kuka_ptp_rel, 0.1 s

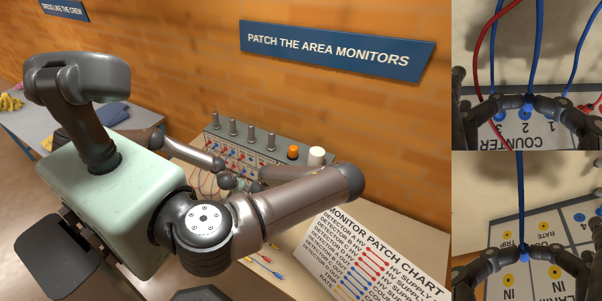R joints 84 31 -125 107 -43 -49 78, 558 -162 160, 57 -4 -82, 19 98 8, 8, tips 0 -17 129, 23 79 145, 0 9 131, -23 76 146. L joints 55 18 -98 81 -37 -60 36, 579 49 70, 57 8 -82, 0 100 10, 8, tips 0 16 129, 23 -78 145, 0 -10 131, -23 -78 145. Torso joints 927. Base. Camera -66 -435 1071, 55 48 -68, 59 -80 -9

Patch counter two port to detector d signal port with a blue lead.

R: PTP_REL {A1 0.62, A2 2.93, A3 1.11, A4 1.76, A5 0.73, A6 1.09, A7 -5.20}
R: GRIP(0.0)
R: SET_thumb({thumb_x 0.0, thumb_y 1.5, thumb_z -1.5})
R: SET_middle({middle_x 0.0, middle_y -2.0, middle_z -2.5})
L: PTP_REL {A1 0.12, A2 -1.15, A3 -0.55, A4 -2.96, A5 1.27, A6 1.75, A7 -1.15}
L: GRIP(0.0)
L: SET_middle({middle_x 0.0, middle_y 1.5, middle_z -1.5})
